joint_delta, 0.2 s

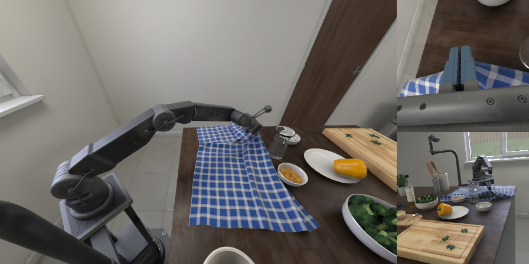R joints 17 61 47 -4 14 -165, 714 -276 103, 80 -27 -53, -40 -90 -16, 2. Camera 83 -440 492, 59 55 -59, 69 -73 0

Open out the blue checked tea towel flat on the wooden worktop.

R496457521502521499499
